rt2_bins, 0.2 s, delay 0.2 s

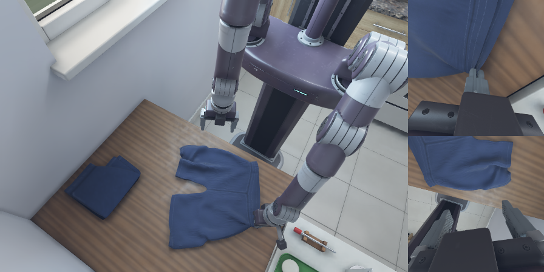R 341 -111 248, 0 -2 -100, 53 -85 2, 94. L 484 189 30, 9 -12 -99, -57 81 -15, 2. Base. Camera 752 96 957, -43 -27 -86, -58 82 3

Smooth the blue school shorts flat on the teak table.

0 128 127 128 128 128 128 0 128 127 128 128 128 128 255 128 128 128
